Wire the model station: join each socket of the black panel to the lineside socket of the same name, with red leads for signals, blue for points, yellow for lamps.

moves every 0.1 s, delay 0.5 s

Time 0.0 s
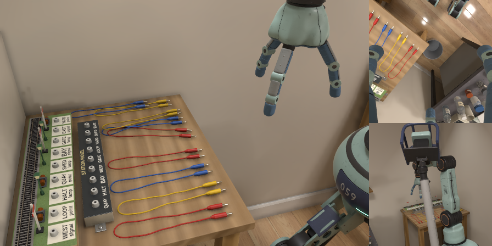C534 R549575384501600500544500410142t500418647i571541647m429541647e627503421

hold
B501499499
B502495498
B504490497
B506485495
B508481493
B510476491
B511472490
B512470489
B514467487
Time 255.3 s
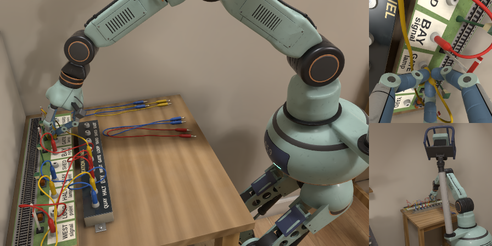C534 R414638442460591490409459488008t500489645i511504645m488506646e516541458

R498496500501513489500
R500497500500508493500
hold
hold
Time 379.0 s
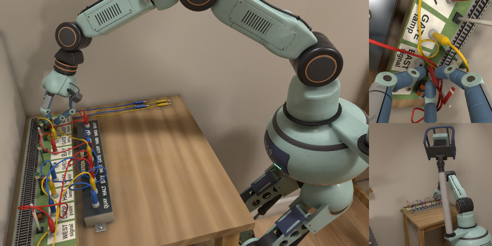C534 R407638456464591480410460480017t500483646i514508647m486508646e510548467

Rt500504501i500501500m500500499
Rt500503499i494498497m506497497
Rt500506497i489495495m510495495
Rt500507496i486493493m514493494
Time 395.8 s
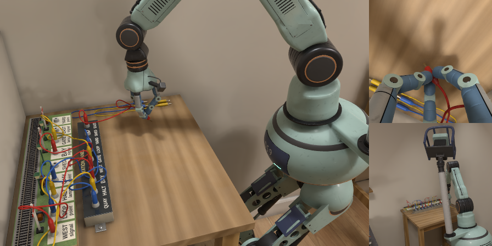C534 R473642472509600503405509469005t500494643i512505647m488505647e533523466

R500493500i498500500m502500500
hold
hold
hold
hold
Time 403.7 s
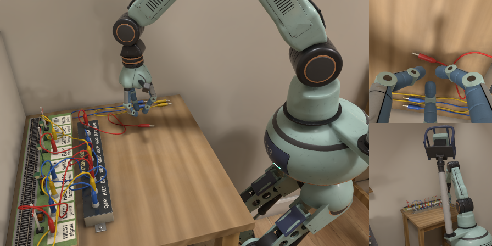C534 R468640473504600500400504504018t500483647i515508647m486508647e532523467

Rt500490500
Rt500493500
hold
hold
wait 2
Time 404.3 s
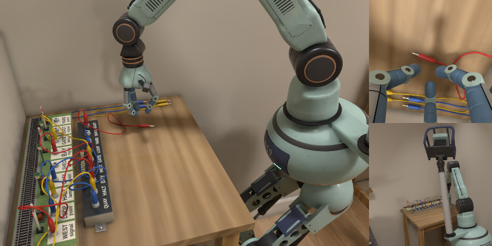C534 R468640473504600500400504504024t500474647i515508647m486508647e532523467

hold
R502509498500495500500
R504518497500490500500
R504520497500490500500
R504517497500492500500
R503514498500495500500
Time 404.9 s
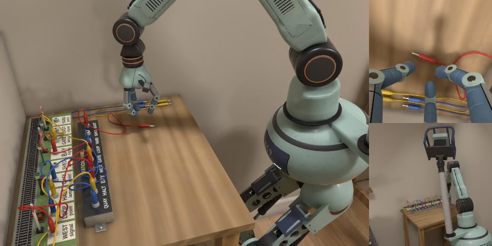C534 R468640473504600500400504504029t500466647i515508647m486508647e532523467

R501511499
R500508500
R499505500
R500504500
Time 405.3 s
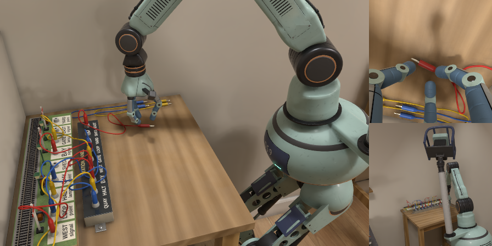C534 R469647472504600500400504492029t500466647i515508647m486508647e530525467

R500503500
R500502500
Ri500501500
hold
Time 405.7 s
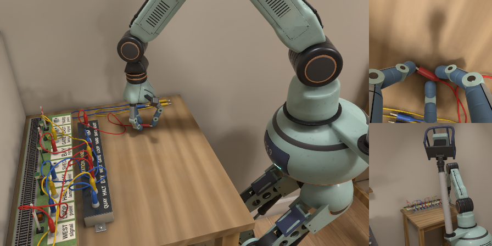C534 R470652471504600500401504489029t500466647i515508647m486508647e528527467

hold
Ri498500500m501500500
Rt500499499
hold
Rt500499500
Ri499499500
Rt500501501
hold
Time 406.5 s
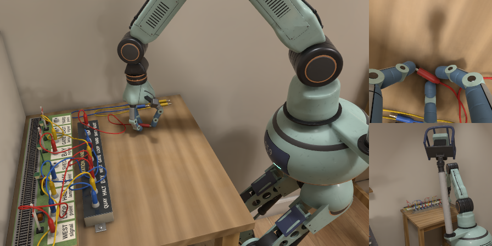C534 R470652471504600500401504489029t500466647i515509647m486508647e527527467

hold
Ri499499500
hold
Ri499498500
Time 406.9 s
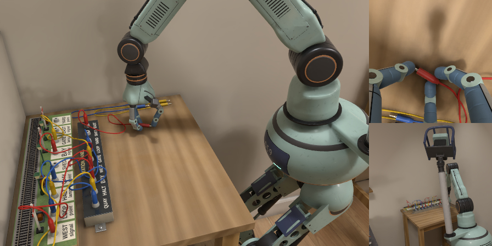C534 R470652471504600500401504489028t500466646i513508646m486508647e527527467

hold
R500501500500500498500
R499501500501500491500
R498500499501500485500i501500500
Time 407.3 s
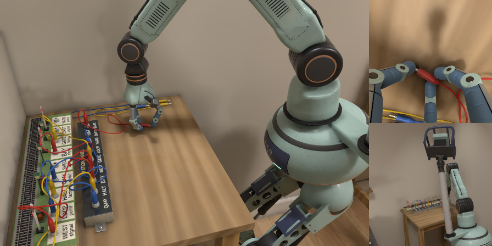C534 R470652471504600500401504489027t500466647i513508647m486508647e527527467

R498500499502500481500i500501500
R498501500502500480500i500501500
R498501500502500480500i499500500
R498501500502500481500i500499500
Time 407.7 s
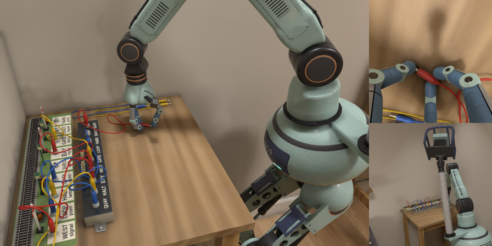C534 R470652471505600500401505489026t500466647i512507647m486508647e527528467

R498501500502500480500
R499502500502500480500
R499502500502500480500
R499502499502500481500
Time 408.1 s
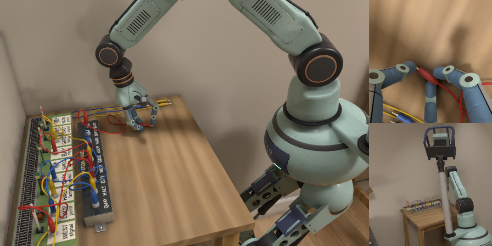C534 R470652471531595503406531489026t500467647i512507647m487508646e517538466

R499501499501500488500
hold
hold
hold
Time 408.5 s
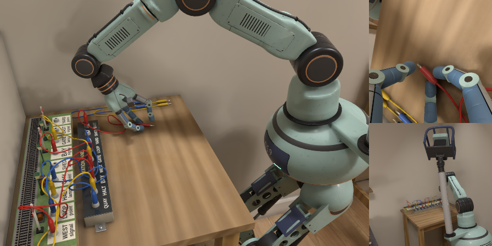C534 R469652471556582506418557490025t500467647i513506647m487507646e507553466

hold
Rt500505500i496499500m504498500
hold
Rt500506500i496499500m504498500
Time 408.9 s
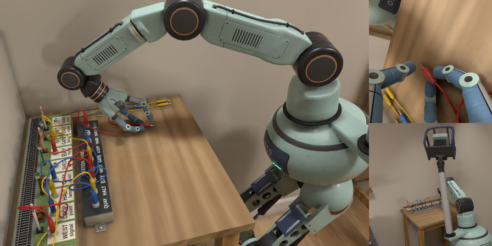C534 R469651471570571508430571492025t500467647i513506647m487507646e502566466

Rt500506500i499501500m500501500
Rt500505500i499501499
Rt500506500
Rt500506500
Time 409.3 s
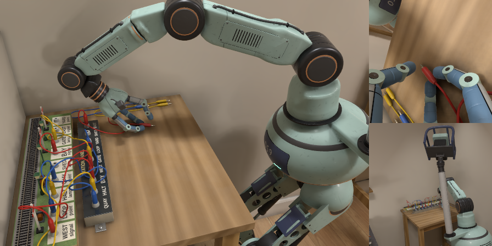C534 R469651471570571508430571492024t500467647i512506647m487507647e502566466

Rt500505500
Rt500506500
Rt500505500
Rt500505500
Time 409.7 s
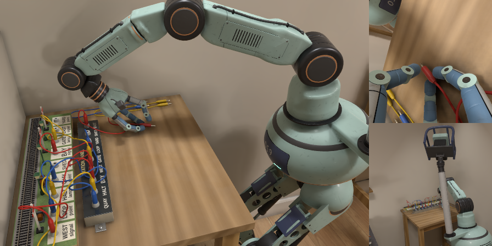C534 R469651471570571508430571492019t500474647i512506648m488506647e502566466

Rt500506500
Rt500505500
Rt500502499i495498498m505498498
Rt500504497i490494495m510495495
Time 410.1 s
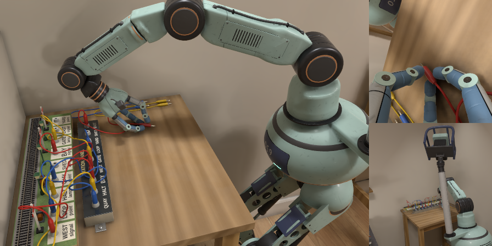C534 R469651471570571508430571492014t500482647i512506647m487507647e502566466

Rt500508494i485491491m515492491
hold
Ri486494492
hold
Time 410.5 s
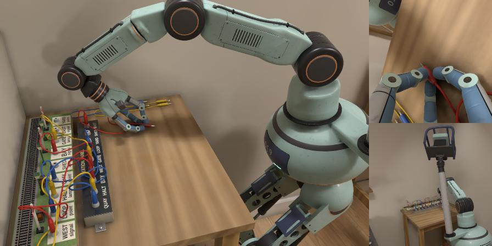C534 R469651471570571508430571492010t500488647i512506647m487507647e502566466

Rm513494493
R500500501500500502500
R501499501500500506500
R502498500499500509500
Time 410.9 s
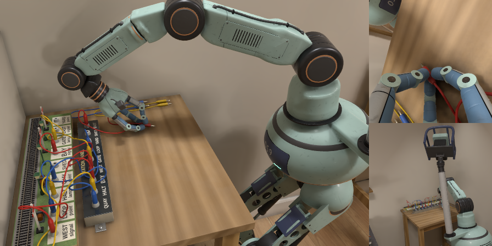C534 R469651471570571508430571492007t500489645i510504646m489505646e502566466

R503497500499500511500
R503496500499500514500
R504495500498500515500
R505494501498500516500
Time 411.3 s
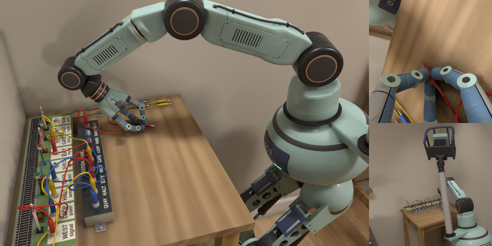C534 R469651471570571508429570492006t500489645i510504646m489505646e502565466

R505492501498500517500
R506490501498500517500
R505488501498500517500
R504486501498500518500t500506497i486495492m514493492
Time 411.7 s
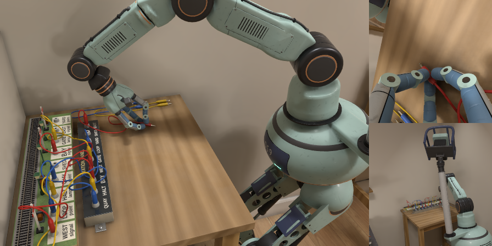C534 R470651471557582507419557491006t500489645i510504646m489505646e507553466

R503485500498500518500
R503488500499501514500
R501494500500500507500
R499499500500500502500
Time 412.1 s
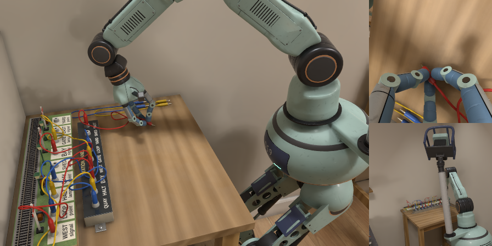C534 R472648472535594504407535489006t500489645i510504646m489505646e519536467

hold
R500500500
Rt500507497i485494491m516493491
R500497500t500511495i481492488m520491487
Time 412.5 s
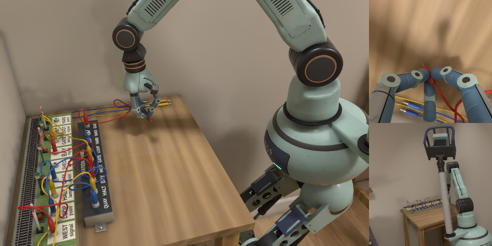C534 R473642472510599501401510489006t500489645i509504646m489505646e532523467

R500493500i480492487m521491486
R500490500
R500489500i480491487
R500493500
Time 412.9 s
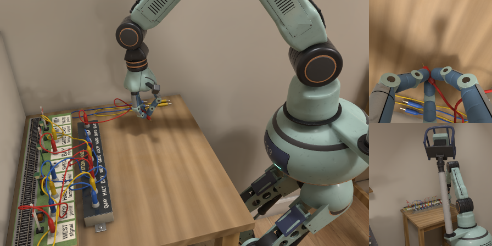C534 R473642472509600501401509489006t500489645i509504646m489505646e533523467

hold
hold
hold
R489489504499498503500
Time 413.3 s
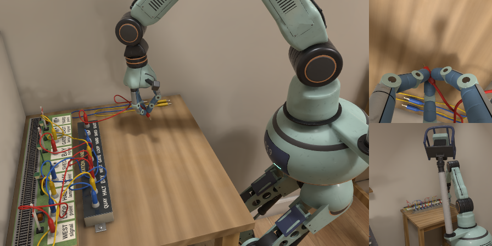C534 R473639472509600501401509489005t500490645i509504646m489505646e534522467

R478478507499496506500
R471471509498496508500
R465468510498495510500
R460472507498494511500
R457477502497494511500
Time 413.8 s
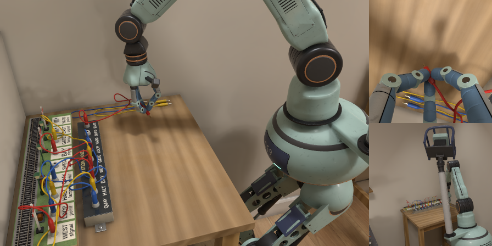C534 R472637472508600501401508489005t500490645i509504646m489505646e535521466

R453484495497495510500
R452491490497495510500
R453497485497494511500
R454500482496494511500
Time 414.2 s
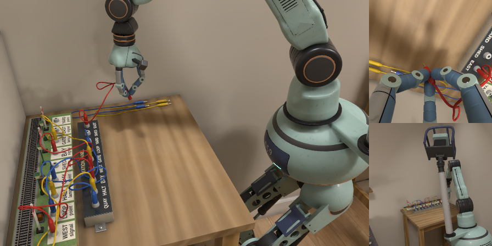C534 R460626475497600498402497483005t500490645i509504646m489505646e536520468

R454501478496494511500
R456502475496495510500i479492487
R461508472497496508500
R467515473498497506500
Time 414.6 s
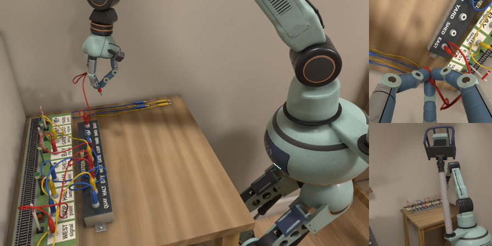C534 R437618472481598492406479474005t500490645i509504646m489505646e530524469

R478524482
R491529493
R498526498
R501519499
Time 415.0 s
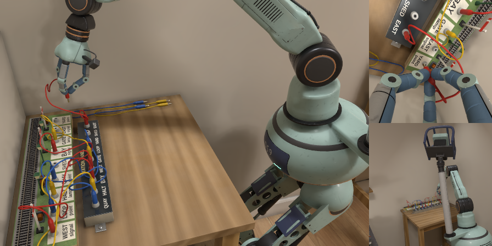C534 R417619462468594484412465468005t500490645i509504646m489505646e521533468

R501510500
R500504500
hold
hold
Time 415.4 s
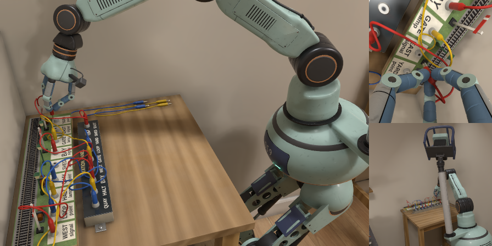C534 R409629456465592483414462467005t500490645i509504646m489505646e513543466

R501503500499500500500
R501506499499500499500
R501506500t499510495i479493487m522491486
R500505500
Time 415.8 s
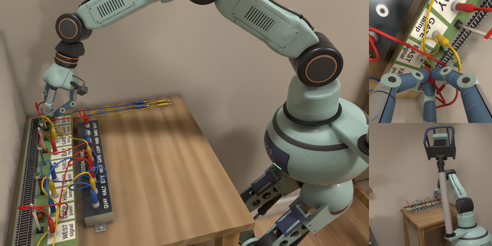C534 R409633456465592483414461467005t500490645i509504646m489505646e512544466

R500503500
R499502500
Rt500512493i481490487m520490487
R499502500
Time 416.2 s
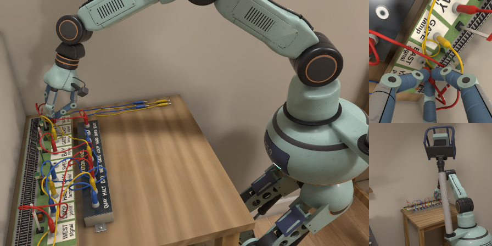C534 R410634455465592482414461467005t500490645i509504646m489505646e512545466

hold
R500501500
R500501500
hold
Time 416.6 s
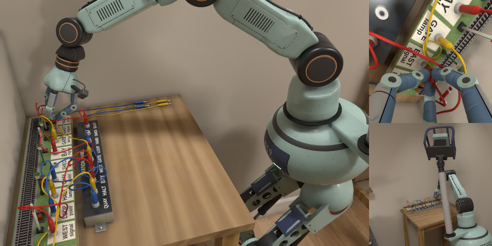C534 R409636455466592482414462467005t500490645i509504646m489505646e511546466

hold
R500502500
R500504500
R500505500
R500505500
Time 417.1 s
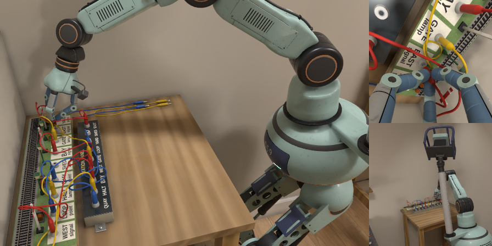C534 R409636455466592482414461467005t500490645i509504646m489505646e511546466

R500505500
hold
hold
R502504499500504503500
R503505499500508506500
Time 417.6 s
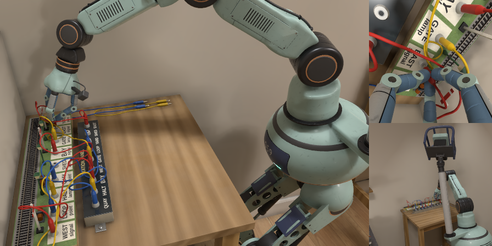C534 R409637455466592482414461467005t500491645i509504646m489505646e511546466

R503504500498506504500
R500504502496501499500
R498504503496496496500
R497504502498492495500
R497504500501490495500
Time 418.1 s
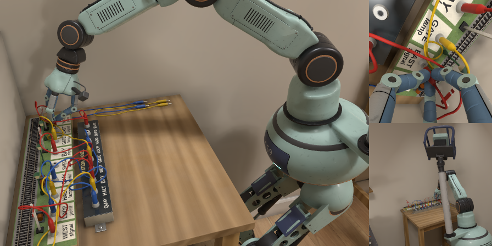C534 R410637456463591483414460469005t500491644i509504646m489505646e512545466

R498503499503491496500
R499502498505494498500
R500502497505498501500
R502502497504504503500
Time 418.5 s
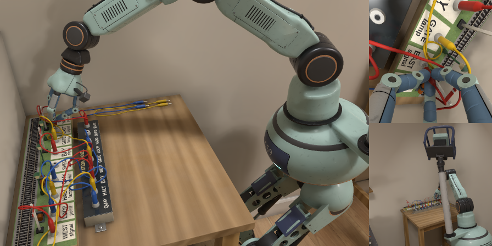C534 R410637456462590480414457473005t500491644i509504646m489505646e512544467

R503502498502507504500
R501502500499505503500
R500502502496502500500
hold
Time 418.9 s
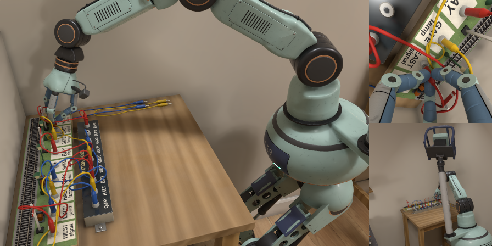C534 R409638456469593479416463461005t500491644i509504646m489505646e510549467

hold
hold
hold
Rt500508495i484492490m517492490
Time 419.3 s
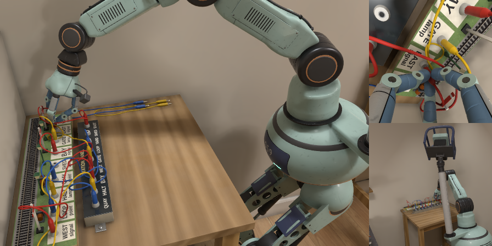C534 R410638455463592484415460466005t500491644i509504646m489505646e512545466

Rt500501499i494498496m507497496
Rt500494501i503503500m498502500
Rt500493502i505504501m497503501
R500501500t500493502i505504501m497503501
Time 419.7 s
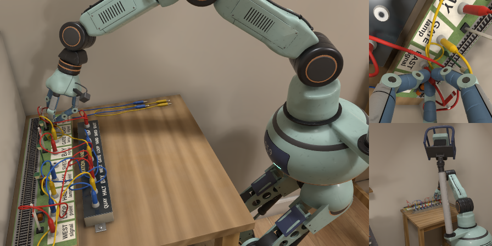C534 R410638456464591481415459467005t500490644i509504646m489505646e512546466

Rt500497502i504503501m497503501
R499496499502500497500i501501500m499501500
R498493499504500494500t500501500
R498491499505500493500
R498491500506500493500
R499494500504500495500
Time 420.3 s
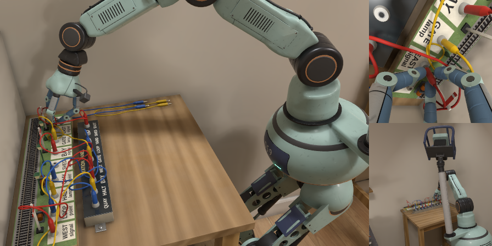C534 R410638456464591481414460467016t500483646i514508646m486508647e511546466

R500498500
hold
hold
Rt500504500i497499500m503498500
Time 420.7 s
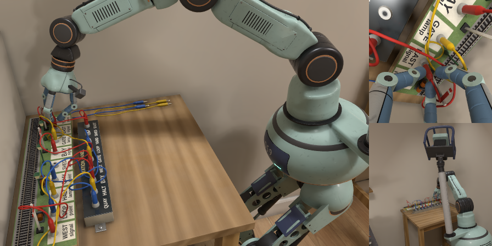C534 R409635455472595487412469465017t500484647i515508646m485509647e510549465

Rt500505500i496498500m504497500
Rt500505500
Rt500504500i496497500m504497500
Rt500503499i497498499m503498499
Rt500513493i484491490m517491490
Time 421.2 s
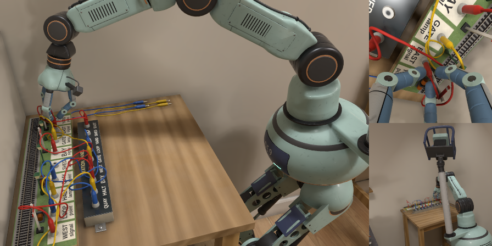C534 R409634456475596489411473464017t500484647i515508646m485509647e509551465

Rt500520488i476486482m525486481
Rt500513493i484491490m517491489
Rt500507497i491495495m511494494
R500503500t500503499i497498499m505497497
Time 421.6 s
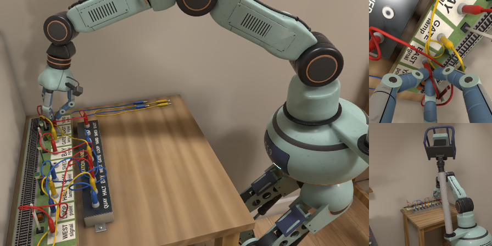C534 R409634456475596489411473464009t500489647i511507646m489506647e509551465

R500506500i498498499
R500509500m505497497
R499512500
R499514500
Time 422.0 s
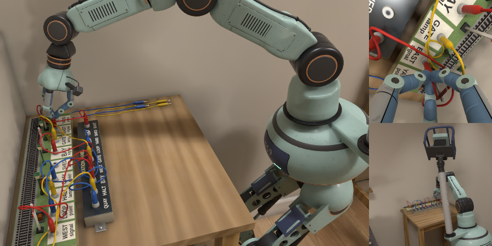C534 R409634455475596489411473464000t500493645i505503644m493504645e509551465

R500516500
R500519500
R499520500
R500518500
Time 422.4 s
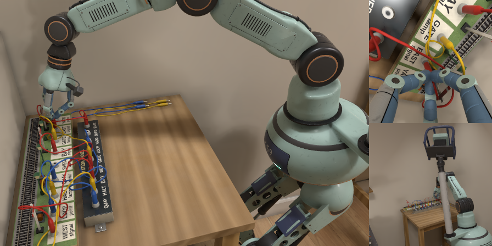C534 R409635455474596489411472464000t500493645i506504644m492505646e508551465

hold
R499517499
hold
R499516499
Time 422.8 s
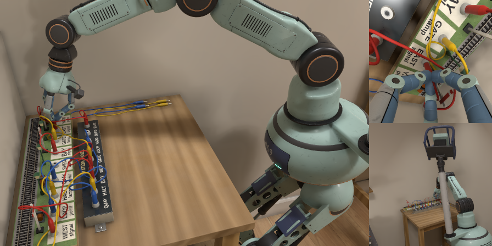C534 R409636456474596489411472464000t500494645i506505643m492505645e508551465

R499511500t500499500i499497500m504497498
R499503500t500495501i503500502m500499500
R499497500t500491502i507502503m496502501
R499492499t500491502i507503503m495503501
R500492499i506503502m495503501
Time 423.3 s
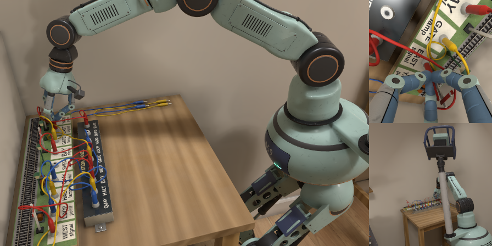C534 R409637456473596489411471464000t500495644i506506643m492506645e508551465

R500496500i503501501m497502501
Ri501500500
R500500500
Rt500493500i501501500m499501500
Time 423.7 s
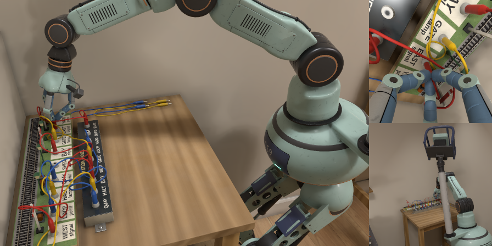C534 R409636456475596489411473464005t500490645i509506645m491505646e508551465

Rt500482500
hold
hold
hold
